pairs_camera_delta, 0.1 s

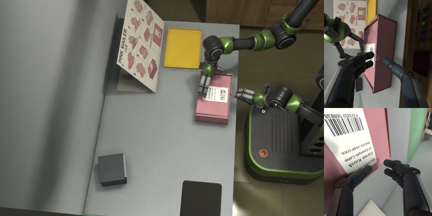R 190 -73 1928, -20 92 33, -24 28 -93, 25, tips 0 -21 145, 12 21 147, -12 21 146. L 354 -54 1927, -77 -18 61, 49 44 75, 18, tips 0 18 145, 12 -17 147, -12 -17 147. Base. Camera 1831, -6 -42 -91

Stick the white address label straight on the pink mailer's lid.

R: position x=+1 y=+6 z=+11 rotation rx=-0.4 ry=+0.6 rz=-0.3 grip=+33 thumb thumb_x=+0 thumb_y=-34 thumb_z=+2 index index_x=+0 index_y=-1 index_z=+0 middle middle_x=+0 middle_y=+1 middle_z=+1 | L: position x=-2 y=+4 z=+9 rotation rx=+0.0 ry=+0.1 rz=+0.0 thumb thumb_x=+0 thumb_y=+0 thumb_z=+0 index index_x=+0 index_y=+0 index_z=+0 middle middle_x=+0 middle_y=+0 middle_z=+0 | base forward=+0 left=+0 turn_left=+0.0
